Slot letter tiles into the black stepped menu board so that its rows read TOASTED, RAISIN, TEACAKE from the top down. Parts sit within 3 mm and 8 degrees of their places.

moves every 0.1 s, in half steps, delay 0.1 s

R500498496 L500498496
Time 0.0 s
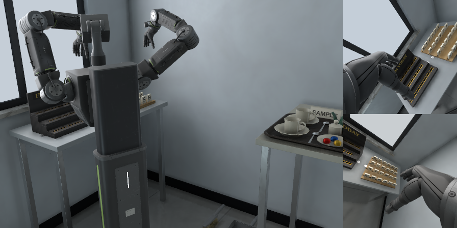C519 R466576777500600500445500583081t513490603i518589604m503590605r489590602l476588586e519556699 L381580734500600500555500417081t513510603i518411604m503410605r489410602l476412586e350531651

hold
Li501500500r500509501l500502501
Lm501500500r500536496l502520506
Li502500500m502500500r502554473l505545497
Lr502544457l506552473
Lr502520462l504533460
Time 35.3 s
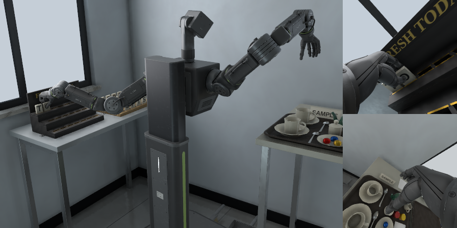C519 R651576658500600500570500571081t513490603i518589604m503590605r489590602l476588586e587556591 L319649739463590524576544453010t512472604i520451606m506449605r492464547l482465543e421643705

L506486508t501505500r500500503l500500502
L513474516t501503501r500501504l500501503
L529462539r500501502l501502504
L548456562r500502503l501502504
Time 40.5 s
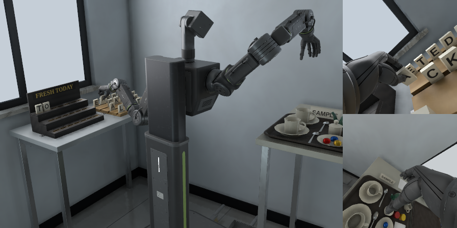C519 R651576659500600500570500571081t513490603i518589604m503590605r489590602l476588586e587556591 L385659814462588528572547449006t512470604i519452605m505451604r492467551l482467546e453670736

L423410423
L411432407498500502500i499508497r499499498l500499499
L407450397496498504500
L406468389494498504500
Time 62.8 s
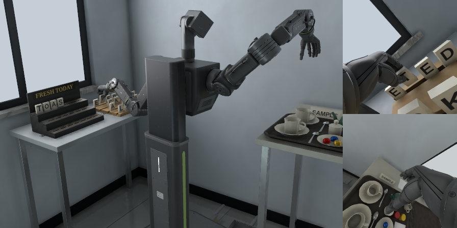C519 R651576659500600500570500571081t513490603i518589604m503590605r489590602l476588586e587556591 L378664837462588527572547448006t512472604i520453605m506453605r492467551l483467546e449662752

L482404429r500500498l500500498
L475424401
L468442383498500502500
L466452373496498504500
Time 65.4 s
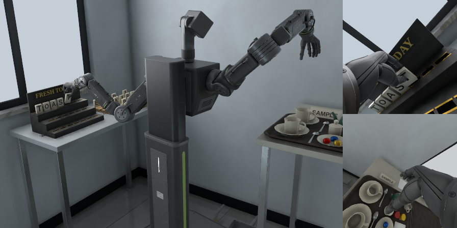C519 R651576658500600500570500571081t513490603i518589604m503590605r489590602l476588586e587556591 L343643766455588518570547446006t512472604i520453605m505453605r491464547l482465543e432658717

L502500504
hold
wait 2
L490500506502496500500
L482502513502494500500
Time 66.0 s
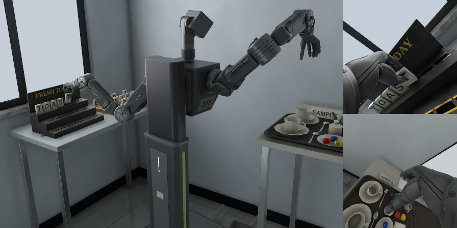C519 R651576658500600500570500571081t513490603i518589604m503590605r489590602l476588586e587556591 L344643767455588518570547446006t512471604i520453605m505453605r491464547l482465543e433658718

L484504513
L494508508
L504510504
L510510502
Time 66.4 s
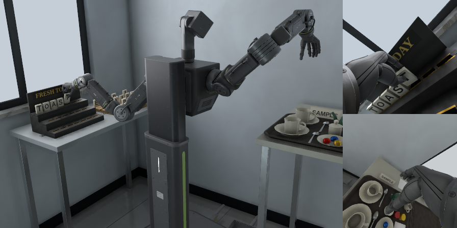C519 R651576658500600500570500571081t513490603i518589604m503590605r489590602l476588586e587556591 L341644768455588517571547448006t512471604i520453605m505453605r491464547l482465543e432658720

L510510500
L510512500502500498500
L500514500504502494500
L492514500508502490500
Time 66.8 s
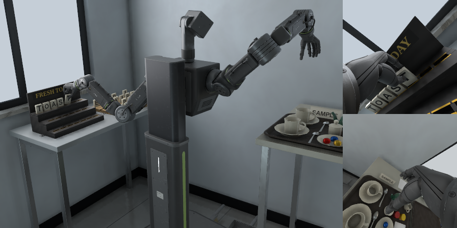C519 R651576658500600500570500571081t513490603i518589604m503590605r489590602l476588586e587556591 L343646768455587518571547448006t512471604i520453605m505453605r491464547l482465543e433659719

L484516499512504486500
L482514499513504484500
L486512498
hold
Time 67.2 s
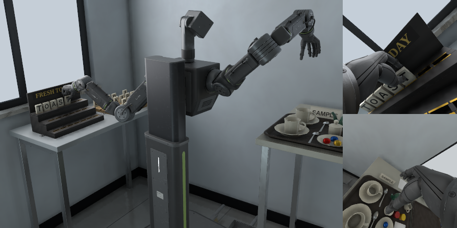C519 R651576658500600500570500571081t513490603i518589604m503590605r489590602l476588586e587556591 L341648768461589523574545449006t511471604i520453605m505452605r491464547l482465543e432658720

hold
Lm500507496
hold
hold
Lt501492498i499504499m499504499
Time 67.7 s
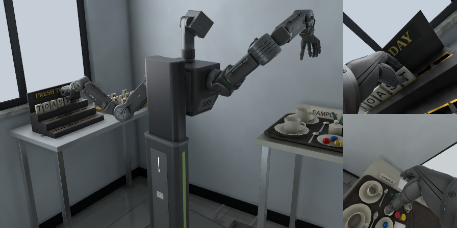C519 R651576658500600500570500571081t513490603i518589604m503590605r489590602l476588586e587556591 L340649768464590525575544450006t512471604i520453605m506452605r491464547l482465543e431657720

L500500502t499500500i500501500m499500500
Lt500501500i500499500m500499500
L500500502t500502500i500499500m500499500
Lt500502500i500498500m500498500
L500496502t500502500i500497500m500497500
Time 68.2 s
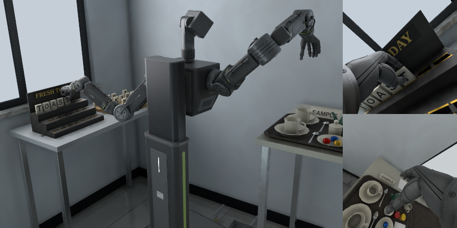C519 R651576658500600500570500571081t513490603i518589604m503590605r489590602l476588586e587556591 L340649768464590525575544450010t511473604i520451606m505450606r491464547l482465543e431657720

L504488506t501505500i500493500m500493500r500500502l500501503
L510476514t501504500r500501503
L523464531m500496500r500502506l501502505
L538458551l500500503
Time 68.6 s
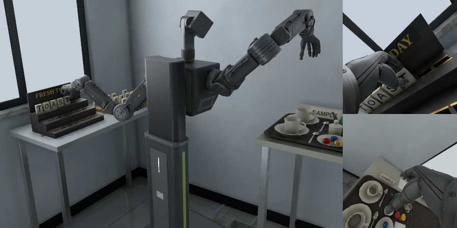C519 R651576658500600500570500571081t513490603i518589604m503590605r489590602l476588586e587556591 L341648769464590525575544450019t512477604i520445606m505445606r491465549l481466545e431657720

L557470574r500500503l500500502
L573486594r500500502l500500501
L582502605r500500502l500500501
L586512609502502500500
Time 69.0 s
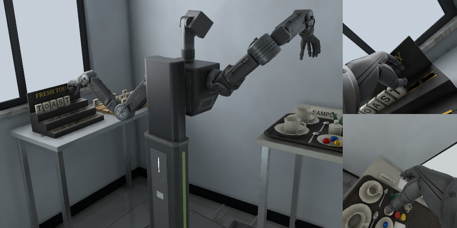C519 R651576658500600500570500571081t513490603i518589604m503590605r489590602l476588586e587556591 L350643781464590525575544450022t512478604i520444606m505443606r491466554l481466548e432658725

L584518613502502502500l501500501
L580522615502504502500
L574528618502504502500
L568532620502504502500
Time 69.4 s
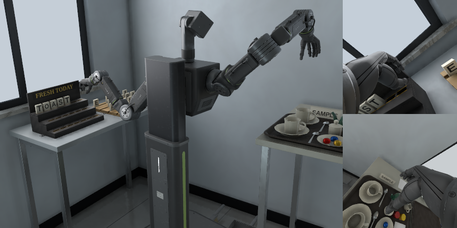C519 R651576658500600500570500571081t513490603i518589604m503590605r489590602l476588586e587556591 L363646799463589526574545450022t512478604i520444606m505443606r491466555l482466549e438662733

L560536622502504502500l500501501
L556540624
L552542624502502502500
L552542624
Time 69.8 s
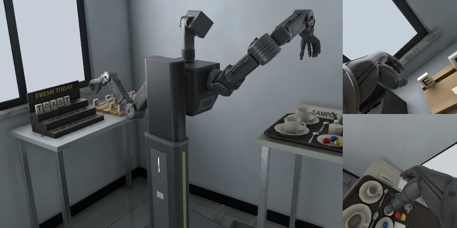C519 R651576659500600500570500571081t513490603i518589604m503590605r489590602l476588586e587556591 L373652818463589527573546449022t512478604i520444606m505443606r491466555l482467550e443663742

L552544622500502502500
L552544616
L549544602
L545538585
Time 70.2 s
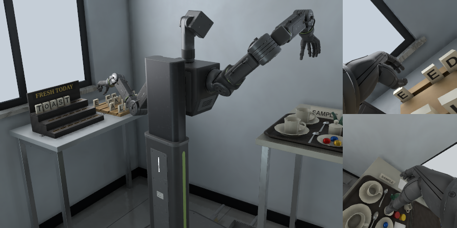C519 R651576659500600500570500571081t513490603i518589604m503590605r489590602l476588586e587556591 L380658836462589527572546449022t512478604i520444606m505443606r491466555l482467550e448661753

L536530561
L525520539
L515512522
hold
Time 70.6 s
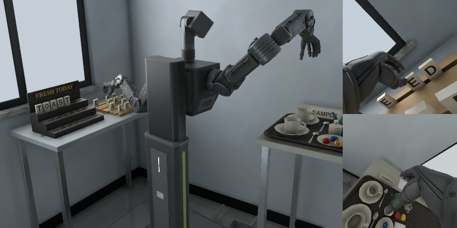C519 R651576659500600500570500571081t513490603i518589604m503590605r489590602l476588586e587556591 L386664848462588527572547448022t512478604i520444606m505443606r491466555l482467550e452659760

hold
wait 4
L498498496
hold
L498498496
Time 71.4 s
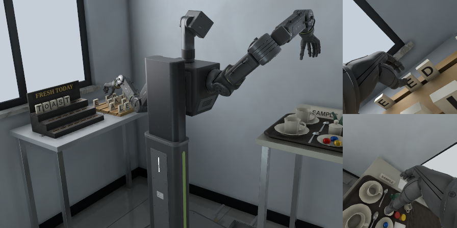C519 R651576659500600500570500571081t513490603i518589604m503590605r489590602l476588586e587556591 L387664849462588527572547448022t512478604i520444606m505443606r491466555l482467550e453659761

hold
hold
hold
L500512498
L500524498t500498501i499504500m500504500
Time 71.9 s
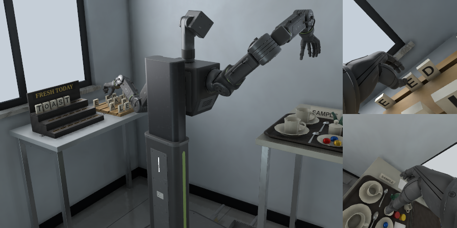C519 R651576659500600500570500571081t513490603i518589604m503590605r489590602l476588586e587556591 L387664848462588527572547448022t512478604i520444606m505443606r491466555l482467550e453659760

L500534498t500496501i499507500m500506500
L498536498t500496500
L500530498t500494500i500507500m500506500
L500520498t500494500i500507500m500506500
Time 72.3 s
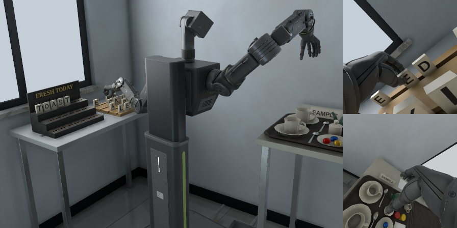C519 R651576659500600500570500571081t513490603i518589604m503590605r489590602l476588586e587556591 L387669848462588527572547448013t512475605i520450606m505449606r491466555l482467550e454660760

Lt500497500i500507500m500506500
L500504500t501496499i500504499m500502499
Lt502489496i498507496m500503497r500500499l500500499
L498502502t503481493i498508496m499506496r500500497l501500498
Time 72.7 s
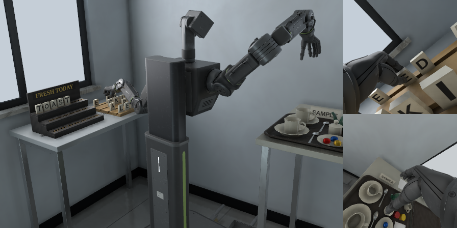C519 R651576658500600500570500571081t513490603i518589604m503590605r489590602l476588586e587556591 L387671848462588527572547448009t512475605i521453607m505454606r491466555l482467550e454661759

L496492500t503480493i498508496
L498474500t502482494m499507497l501499498
L498444498t502483494i498509496m500508496r500500498l501500498
L498414496r500500498
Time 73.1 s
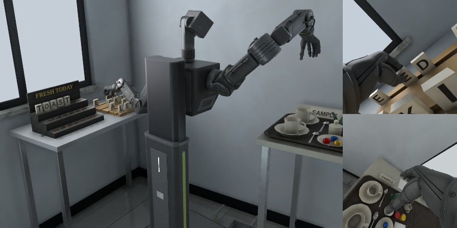C519 R651576659500600500570500571081t513490603i518589604m503590605r489590602l476588586e587556591 L387669848462589527572546448006t512472604i520454606m505453605r491466552l482467547e454661759

L491396480r500500498l500500498e476482505
L485392458e470486495
L474410427i498508497r500500498l500500498
L463430399
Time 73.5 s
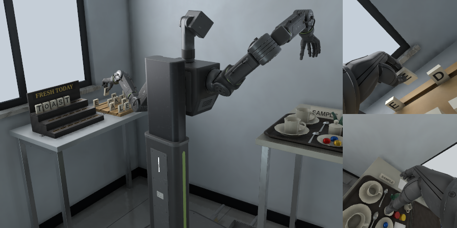C519 R651576659500600500570500571081t513490603i518589604m503590605r489590602l476588586e587556591 L386656846462588527572547448005t512472604i520454605m506454605r492466551l482467545e451658760

L456450381498500502500
L452460372496498504500r500499498l500499499
L452466370494498504500
L450468368492496506500e474512435
